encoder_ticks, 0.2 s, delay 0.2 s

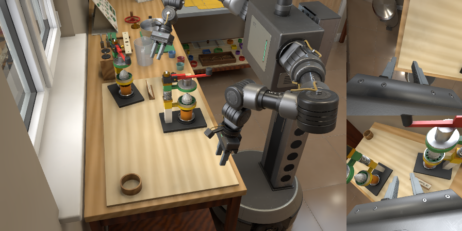R joints 107 55 -106 119 -44 -4 -67, 557 -222 248, 44 49 -75, 68 -73 -7, 30. L joints 123 68 -128 132 -72 -5 -30, 403 419 165, 17 0 -98, 0 -100 0, 42. Torso joints 719. Base. Camera 701 1213 1046, -12 -76 -63, -99 17 -2
3267,2676,839,3407,1546,1998,1288,30,3446,2822,590,3553,1230,1992,1712,42,719,0,0,2048

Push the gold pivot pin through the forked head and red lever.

3315,2649,808,3395,1455,1963,1365,30,3445,2822,590,3553,1231,1991,1711,42,720,0,0,2048
